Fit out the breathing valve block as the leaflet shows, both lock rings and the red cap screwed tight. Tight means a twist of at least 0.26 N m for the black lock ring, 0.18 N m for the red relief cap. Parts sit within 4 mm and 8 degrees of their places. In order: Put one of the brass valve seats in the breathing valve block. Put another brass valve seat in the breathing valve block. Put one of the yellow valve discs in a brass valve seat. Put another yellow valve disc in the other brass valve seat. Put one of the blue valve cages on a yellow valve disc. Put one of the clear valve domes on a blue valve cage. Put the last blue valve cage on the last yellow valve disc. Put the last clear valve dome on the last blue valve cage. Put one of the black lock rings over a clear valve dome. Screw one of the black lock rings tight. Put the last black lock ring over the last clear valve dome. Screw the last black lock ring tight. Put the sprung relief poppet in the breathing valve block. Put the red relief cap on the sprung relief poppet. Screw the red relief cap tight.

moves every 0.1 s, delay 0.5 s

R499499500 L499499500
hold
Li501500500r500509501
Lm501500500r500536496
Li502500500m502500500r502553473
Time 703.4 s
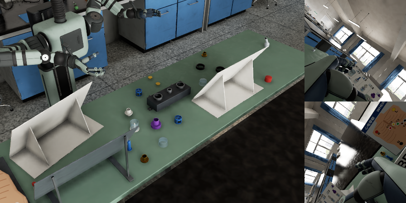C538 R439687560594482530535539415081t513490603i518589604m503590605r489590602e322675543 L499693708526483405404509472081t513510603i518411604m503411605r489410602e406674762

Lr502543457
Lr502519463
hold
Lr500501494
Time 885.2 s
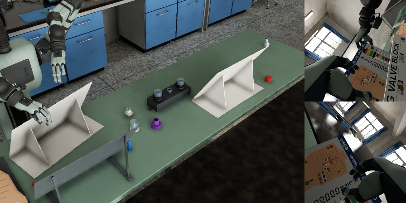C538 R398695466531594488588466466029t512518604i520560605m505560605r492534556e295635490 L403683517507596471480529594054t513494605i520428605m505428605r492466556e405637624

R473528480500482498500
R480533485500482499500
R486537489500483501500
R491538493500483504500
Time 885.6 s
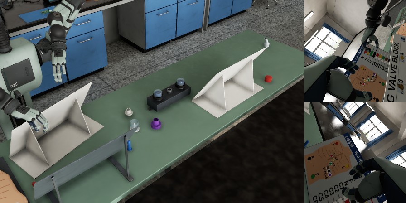C538 R393703462530595492592469476029t512518604i520560605m505560605r492534556e290640484 L403683517507596471480530593054t513494605i520428605m505428605r492466556e405637624

R494535495499484508500
R496533497497486511500
R498531499496488512500
R499532500496489513500
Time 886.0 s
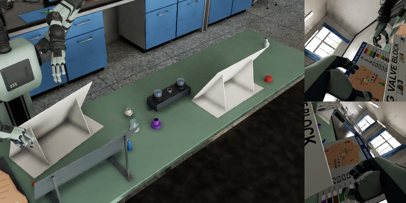C538 R381715452532595500595468501029t512518604i520560605m505560605r492534556e280652473 L403683517507596471480530593054t513494605i520428605m505428605r492466556e405637624

R499533500496490513500
R499531500496493510500
R500526501497495505500
R499515501
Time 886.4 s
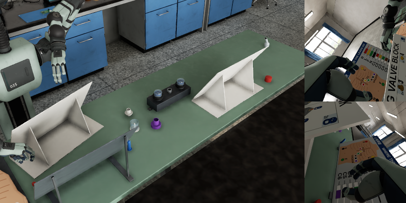C538 R377732449520598505595479525029t512518604i520560605m505560605r492534556e288658468 L403683517507596471480529594054t513494605i520428605m505428605r492466556e405637624

hold
hold
hold
hold
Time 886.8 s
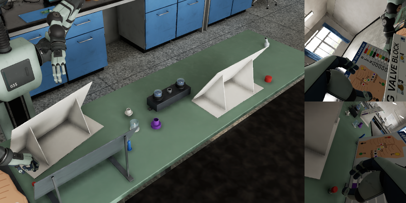C538 R377747448502600501592498539029t512518604i520560605m505560605r492534556e302660467 L403683517507596471480530593054t513494605i520428605m505428605r492466556e405637624

R500499501500500501500
R501503500
R502511499
R502517498
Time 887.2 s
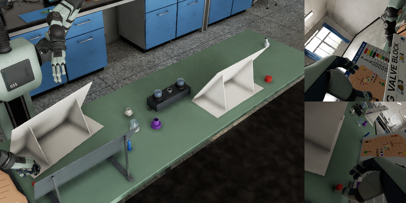C538 R376751448501600500591500541029t512518604i520560605m505560605r492534556e305662466 L403683517507596471480530594054t513494605i520428605m505428605r492466556e405637624

R503518497
R502518498t500503500i500496500m500496500
R500517500t500505500i500495500m500495500
R499514501i500494500m500494500
